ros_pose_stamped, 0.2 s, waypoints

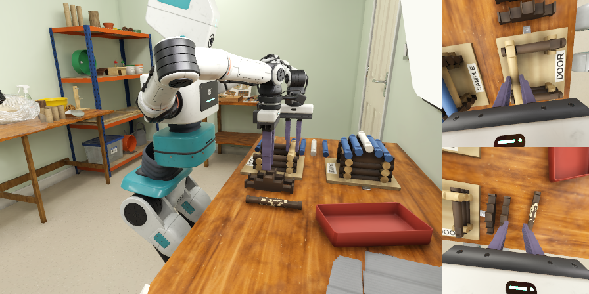R 393 -207 107, 0 0 -100, -2 -100 0, 40. L 453 53 79, 0 0 -100, -100 3 0, 23. Base. Camera 489 -1011 404, -28 92 -29, 96 28 -2
right_pose: {position: {x: 0.3930, y: -0.2072, z: 0.1066}, orientation: {x: -1.000, y: 0.012, z: 0.001, w: 0.002}}
right_gripper: {position: 0.0399}
left_pose: {position: {x: 0.4533, y: 0.0528, z: 0.0795}, orientation: {x: -0.697, y: 0.717, z: 0.000, w: 0.002}}
left_gripper: {position: 0.0229}
base: {forward: 0.0000, left: 0.0000, turn_left: 0.000}

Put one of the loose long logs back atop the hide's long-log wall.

right_pose: {position: {x: 0.3931, y: -0.2071, z: 0.1066}, orientation: {x: -1.000, y: 0.012, z: 0.002, w: 0.002}}
left_pose: {position: {x: 0.4534, y: 0.0529, z: 0.0785}, orientation: {x: -0.697, y: 0.717, z: 0.001, w: -0.004}}
left_gripper: {position: 0.0399}
